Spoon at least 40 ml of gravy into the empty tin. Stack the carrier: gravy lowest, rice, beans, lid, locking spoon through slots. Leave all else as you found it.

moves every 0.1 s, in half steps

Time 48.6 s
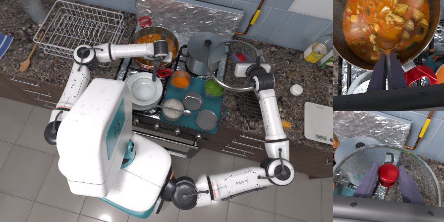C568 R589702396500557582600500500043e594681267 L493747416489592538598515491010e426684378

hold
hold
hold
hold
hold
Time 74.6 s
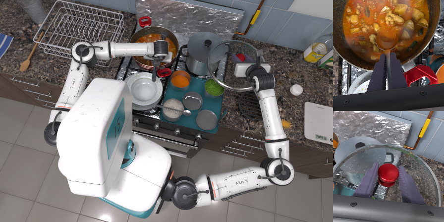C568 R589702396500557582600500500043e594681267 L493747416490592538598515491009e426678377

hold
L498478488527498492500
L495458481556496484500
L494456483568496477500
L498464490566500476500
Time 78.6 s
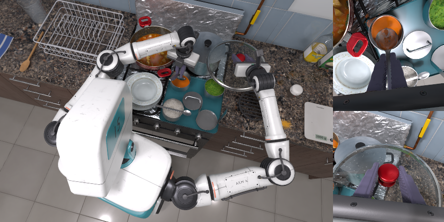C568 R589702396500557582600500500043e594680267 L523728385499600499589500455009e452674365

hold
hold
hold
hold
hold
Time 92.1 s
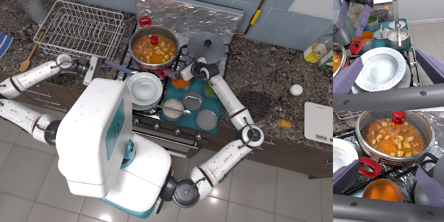C568 R520736404453568557577499564127e581693298 L462724371588545486485500401121e340694336

R531522458495486498500 L599470461497502493500
R527518464495490498500 L591472464497502493500e539478560
R520516473497492497500 L571478472500502496500e538476550
R514512480497494499500 L549486482501502497500
R508506488497496499500 L524494491
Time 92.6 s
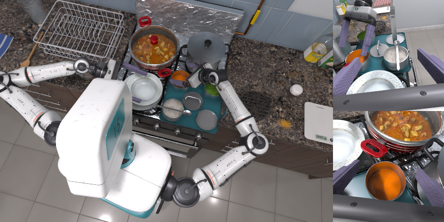C568 R526740396450570550571500571127e586696292 L481719364590541484483500402128e349689350

L507498497499500498500
hold
hold
R500502500
hold
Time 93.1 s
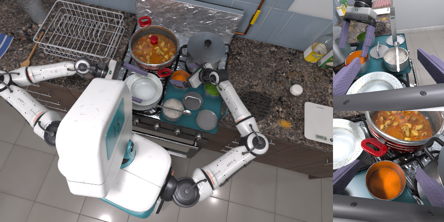C568 R526740396450571550571500571127e586696292 L482718363590541484483500402128e349689351

R500502500
hold
hold
R500518500
R500540500
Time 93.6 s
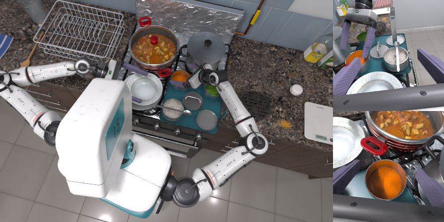C568 R526743396450571550571500571127e586697292 L482718363590541484483500402128e349689351

R500564500
R500576500
R499568498
R500548500
R500524500
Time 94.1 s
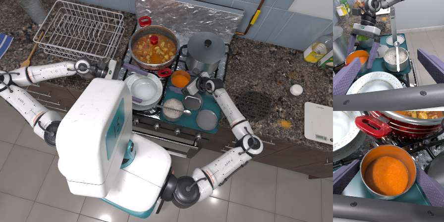C568 R526759396450571550571500571127e585705292 L482718363590541484483500402128e349689351

hold
hold
R502500499500500500460
R502500499500500500460
R500500500500500500460
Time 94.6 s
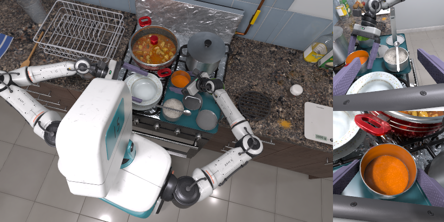C568 R526760396450571550571500571127e585705292 L482718363590541484483500402128e349689351

hold
hold
R500500500500500500460
R500498500500500500490
R500498500500500500490
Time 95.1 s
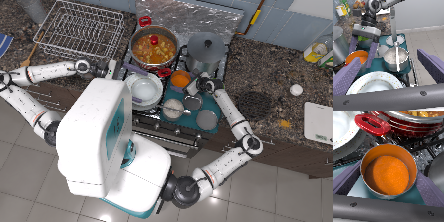C568 R526760396450571550571500571109e585705292 L482718363590541484483500402128e349689351

R500498500500500500490
hold
hold
hold
hold
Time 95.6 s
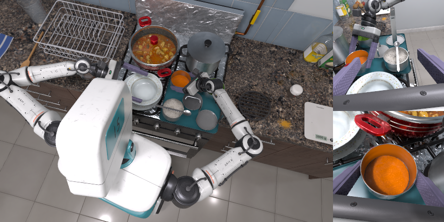C568 R526760396450571550571500571109e585705292 L482718363590541484483500402128e349689351

hold
R500500500
hold
R500498500
hold
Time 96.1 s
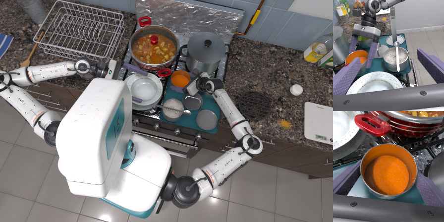C568 R526759396450571550571500571109e585705292 L482718363590541484483500402128e349689351

hold
hold
R507480495
R515460490e512472487
R524434485e516464479
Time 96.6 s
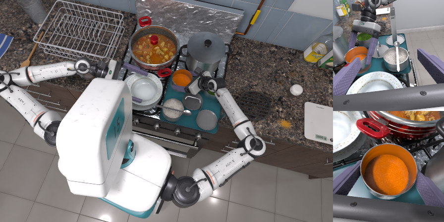C568 R528754395450571550571500571109e586702290 L482718363590541484483500402128e349689351

R528412479
R526400471 L500500500
R519400465500502500500
R515400460
R516402456500502500500
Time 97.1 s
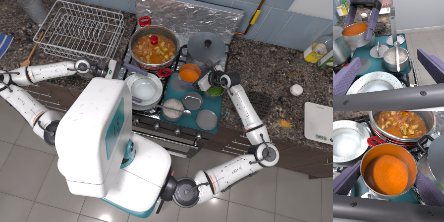C568 R534730387451571551572500570109e591692282 L482718364590541484483500402128e350688351

R522412445500502500500
R531424433501502502500
R541446421501504502500
R549468414500504500500 L500500500
R554486410500504500500
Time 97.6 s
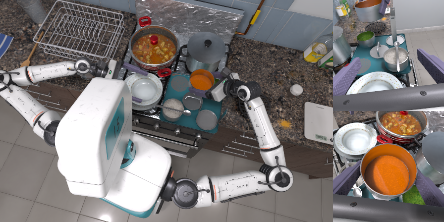C568 R545712365453570553574499567109e596687263 L482718364590541484483500402128e350688351

R555496407
R554500410498504501500
R551502415
R541502433498502501500
R528502455
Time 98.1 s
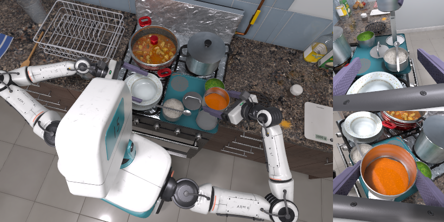C568 R558711344454570554576500565109e596689238 L482718363590541484483500402128e349688351

R513502478
R504502492500500500500
hold
hold
R501514502
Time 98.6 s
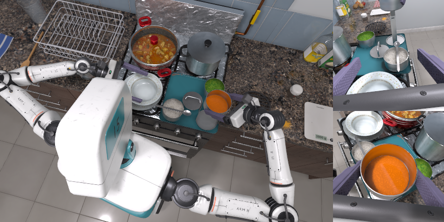C568 R559712342454571554576500565109e595690235 L482718364590541484483500402128e349688351

R501532502
R502548499
R502558499
R500570500
R500578500
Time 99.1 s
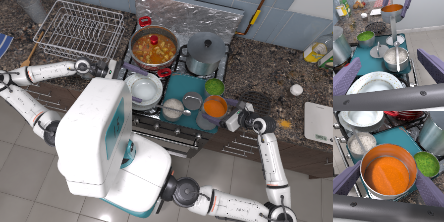C568 R559728342454570554576500565109e594692232 L482718364590541484483500402128e349688351

R499582498
R501582497
R500582500
R500580500
R500570500
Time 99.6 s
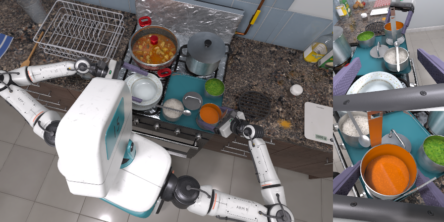C568 R559751342454570554576500565109e594695231 L482718364590541484483500402128e349688351

R501556497
R501538497
R500526500499500498519
R500512500
R500502500
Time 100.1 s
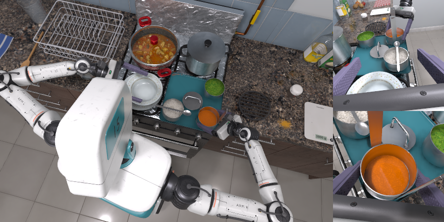C568 R559759342455571554576500565109e594697232 L482718364590541484483500402128e349688351

hold
hold
hold
hold
hold
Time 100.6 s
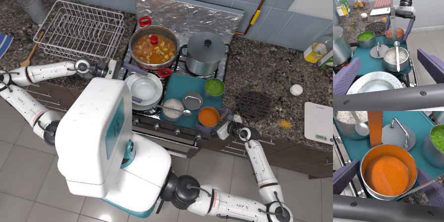C568 R559758342455571554576500565128e594696232 L482718364590541484483500402128e349688351

R500478500 L500494500
R500458500
R498436501
R492420501497496497500
R482424503491488488500
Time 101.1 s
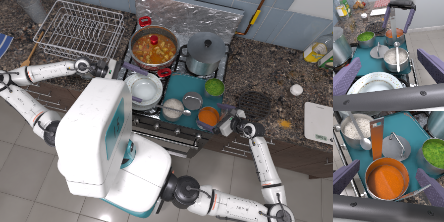C568 R558743342455573552575499566128e594695231 L482718364590541484483500402128e349688351

R472440504487482481500
R467458504485480478500
R467470504485480476500
R465474504485480476500
R467474504485480476500
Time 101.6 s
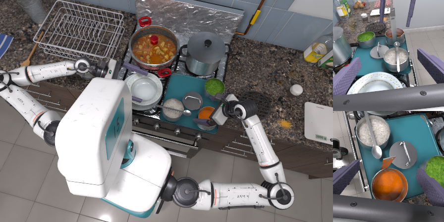C568 R549733343465588533560494579128e597692250 L482718364590541484483500402128e349688351

R467480504485480476500
R468486506485478476500e491472584
R470496505485478476500e487470580
R470504505485480476500
R469512503485480476500
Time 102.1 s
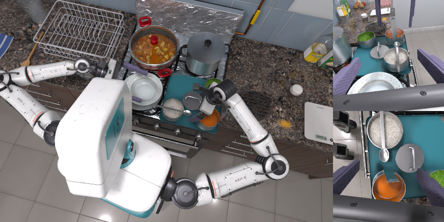C568 R540731344482597514542495591128e594685272 L482718364590541484483500402128e349688351

R470516505485480478500
R470516505485480478500
R472516504486482480460
R480520503490486485460
R490522502495492491460
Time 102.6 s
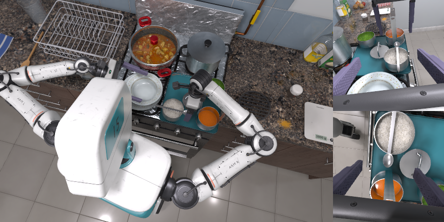C568 R534736345499600501527500596105e586682290 L482718364590541484483500402128e349688351

R496516500499496496460
R500506500500500500460
R500500500500500500475
hold
hold
